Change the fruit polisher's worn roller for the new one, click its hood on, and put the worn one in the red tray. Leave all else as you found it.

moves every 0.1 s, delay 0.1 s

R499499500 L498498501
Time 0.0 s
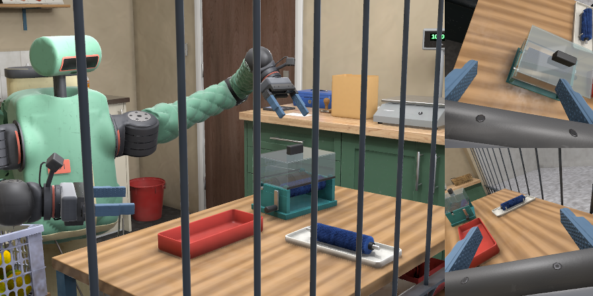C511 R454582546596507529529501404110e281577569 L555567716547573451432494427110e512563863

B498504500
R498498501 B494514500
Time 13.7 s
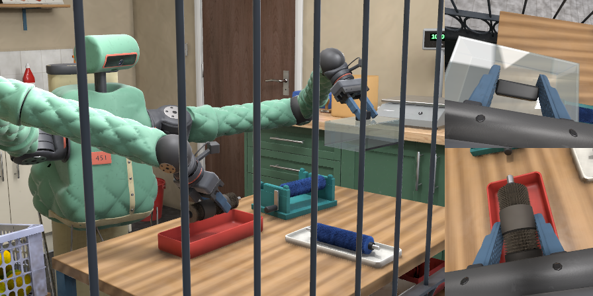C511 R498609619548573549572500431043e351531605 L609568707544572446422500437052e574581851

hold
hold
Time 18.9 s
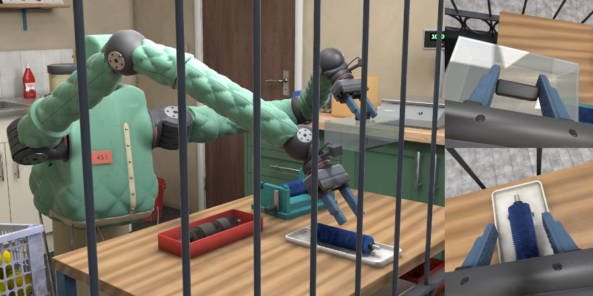C511 R574609592548573452430500429063e437515655 L609568707544572446422500437052e575581850

R499512500e504523484
R499518500e504527481
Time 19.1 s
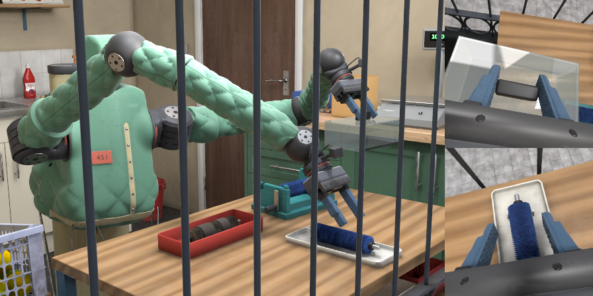C511 R574611592548573452430499428063e437515654 L609568707544572446422500437052e575581850

R499519501500499499500e504527482
R499519502e504528483
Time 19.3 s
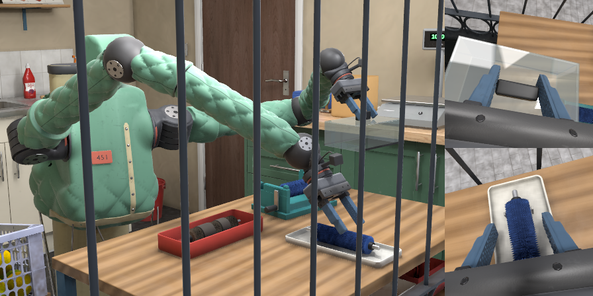C511 R575616592548573452430500428063e437519651 L609568707544572446422500437052e575581850

R498517501e504528483
R498514501e505526485
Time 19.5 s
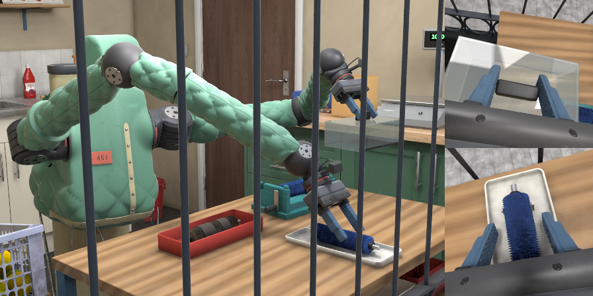C511 R575620592549573453431500428063e436522648 L609568707544572446422501437052e575581850

R499511501e505524488
R499506501e506519493
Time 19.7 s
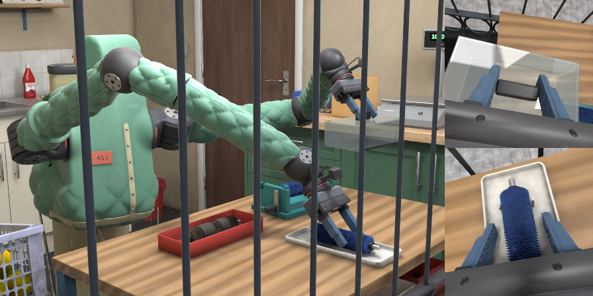C511 R575623592549573453431500428063e436525645 L609568707544572446422500437052e575581850

Re506515496
hold
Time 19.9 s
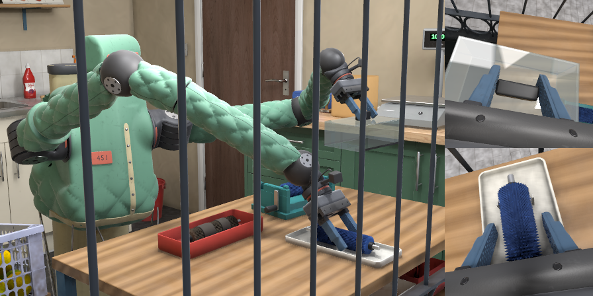C511 R575625592549573453431500428063e436527644 L609568707544572446422500437052e575581850

R498498500500500500460
R498498500500500500460
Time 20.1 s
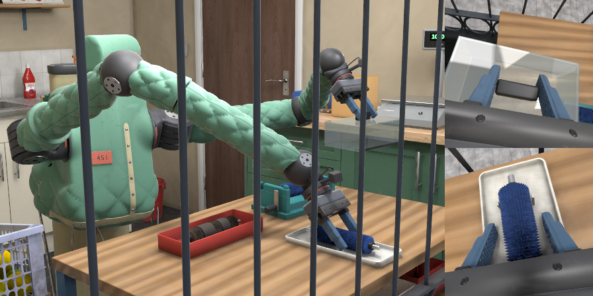C511 R575625592549573453431500428063e436527644 L609568707544572446422500437052e575581850

R498498500500500500460
R498498501500500500460
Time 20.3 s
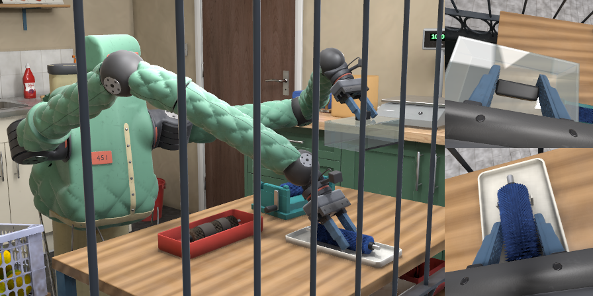C511 R575625592549573453431500428043e436527644 L609568707544572446422500437052e575581850

R498497501500500500490
R499491501500500500490e501513492
R499481501500500500490e495515484
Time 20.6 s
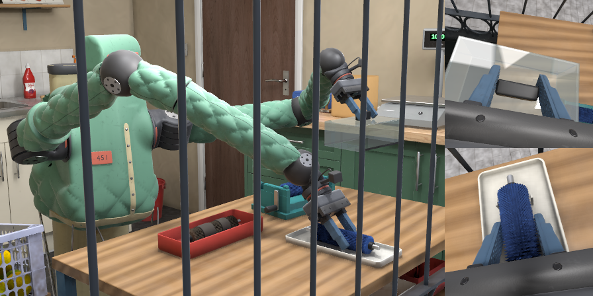C511 R575624592549573453431500428043e436527644 L609568707544572446422500437052e575581850

R498468500e487517477
R497457502e484517475
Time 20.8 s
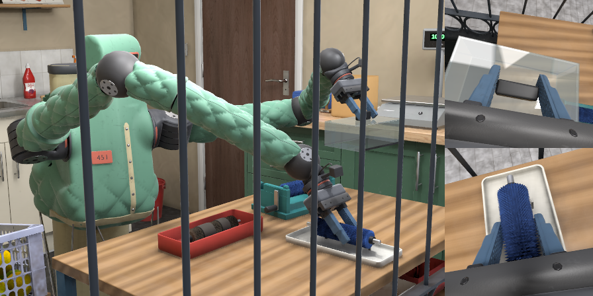C511 R575620592549573453431500428043e434527641 L609568707544572446422500437052e575580850

R496450507500497499500e485506483
R496449516500493499500
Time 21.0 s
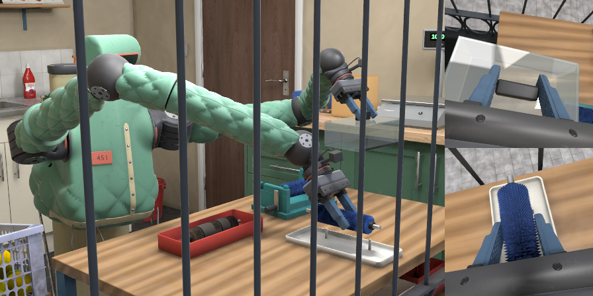C511 R574610593549573453431500428043e428528636 L609568707544572446422501437052e575581850

R494459530500488500500
R491474541500483500500
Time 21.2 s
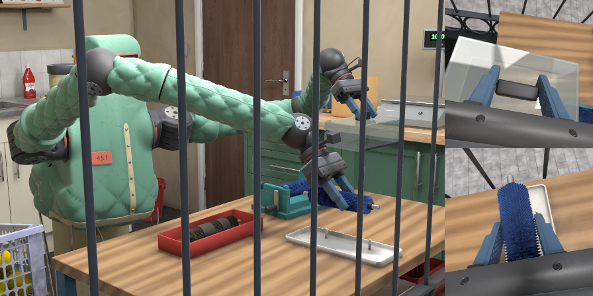C511 R574600597552573456436500423043e424525634 L609568707544572446422500437052e575581850

R490486545500481500500
R489493545501480500500
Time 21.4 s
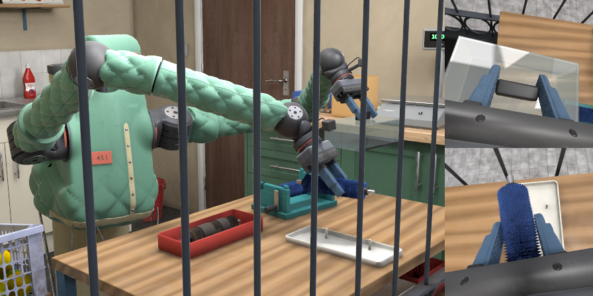C511 R572596606558573463446500416043e419521633 L609568707544572446422500437052e575581850

R489496546501480500500e488507487
R489495547501480499500e490509487
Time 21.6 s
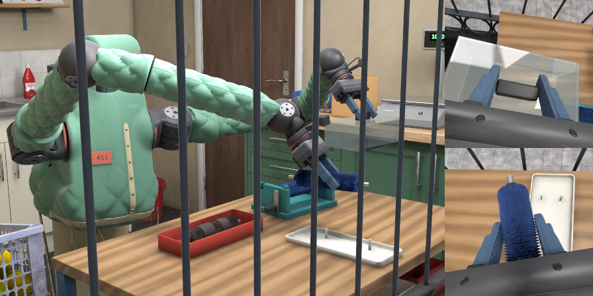C511 R570595616562573472459500409043e414520630 L609568707544572446422500437052e575581850

R488494547500480499500e491512486
R487495548500480500500e493517485
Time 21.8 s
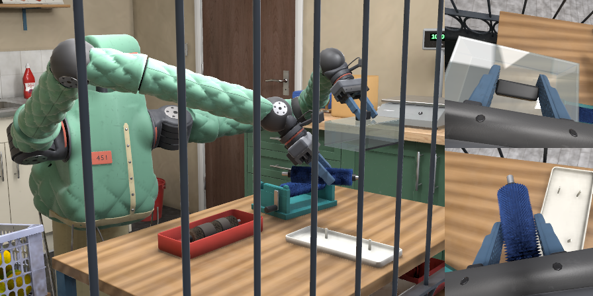C511 R568594626566573481473500404043e410519628 L609568707544572446422500437052e575581850

R488496547501480500500e496521485
R488496548501480500500e498524484
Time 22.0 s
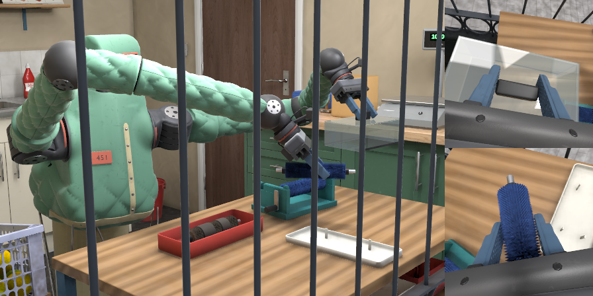C511 R566593636568573491487500401043e406520625 L609568707544572446422500437052e575581850

R488495547501480500500e499526484
R487495548500480500500
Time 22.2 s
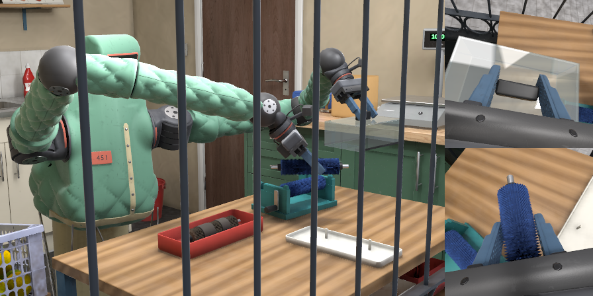C511 R564592646568573501501500400043e404523622 L609568707544572446422500437052e575581850

R487496548500479500500
R487496549501479500500
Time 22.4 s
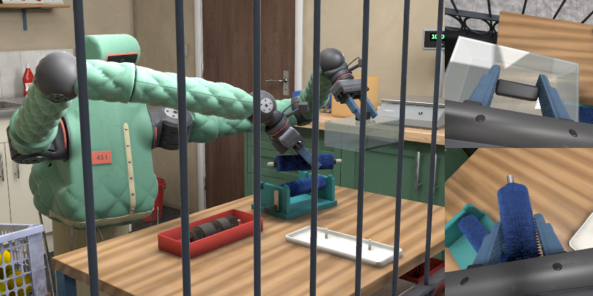C511 R561591656568573511516499401043e403527620 L609568707544572446422500437052e575581850

R487496547501480500500
R486496548501480500500
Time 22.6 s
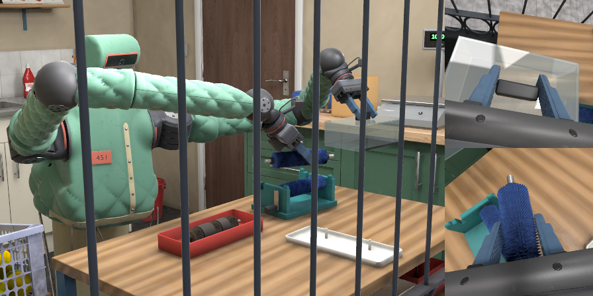C511 R559590666565573521531500405043e402532617 L609568707544572446422500437052e575581850

R486495548500480500500
R486498546500481500500
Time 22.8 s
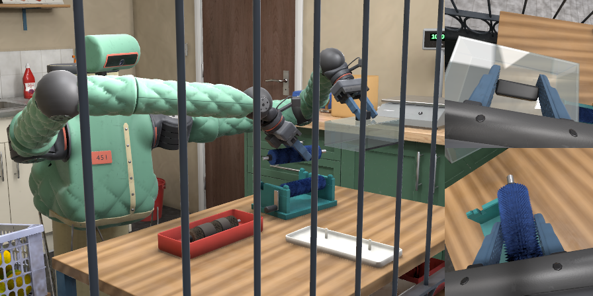C511 R556590676561573530544500410043e403537615 L609568707544572446422500437052e575581850

R488513539501484500500e517529498
R491527529501488500500e517531498
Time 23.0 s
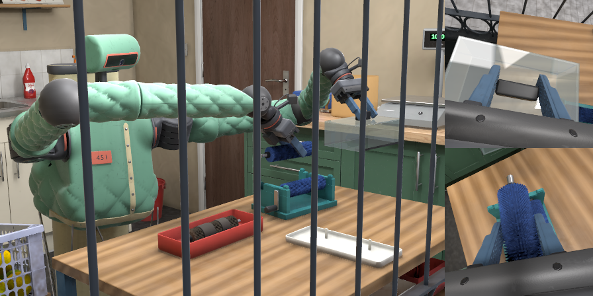C511 R554590685557573538556500417043e405542614 L609568707544572446422500437052e575581850

R494528517500492500500
R497519505500497500500
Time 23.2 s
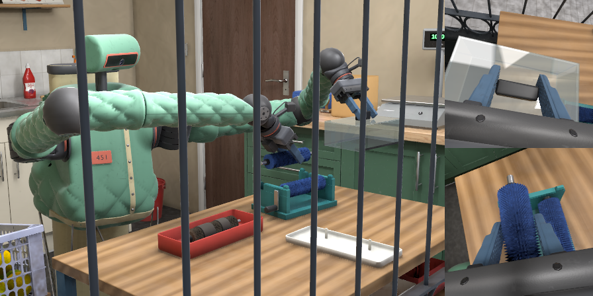C511 R552595690554573542561500421043e408547613 L609568707544572446422500437052e575581850

R497509501
hold
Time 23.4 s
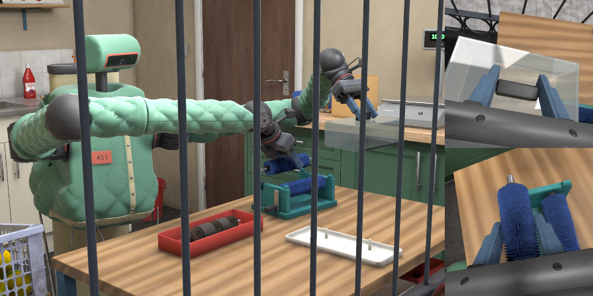C511 R552601691553573544563500423043e409550613 L609568707544572446422500437052e575581850

hold
R499498500
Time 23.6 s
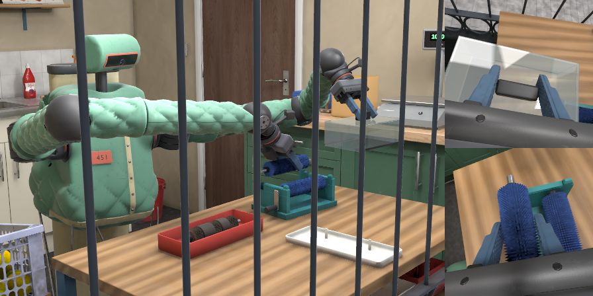C511 R552601691553573543563500423043e409551613 L609568707544572446422500437052e575581850

hold
hold
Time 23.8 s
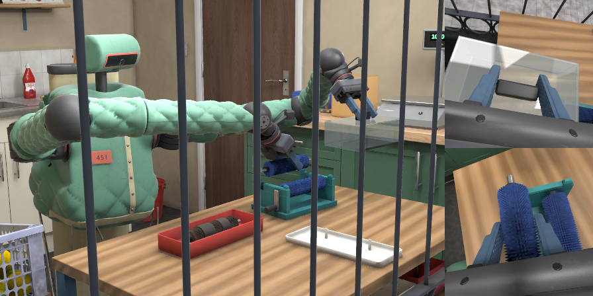C511 R552601691553573543563500423043e409551613 L609568707544572446422500437052e575580850

R499504500
R498510501500501500500
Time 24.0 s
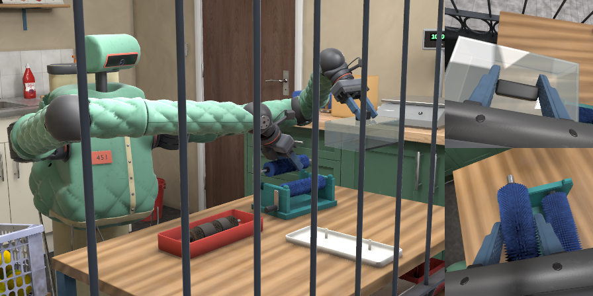C511 R552601691553573543563500423043e409551613 L609568707544572446422500437052e575581850

R498515501
R499517500
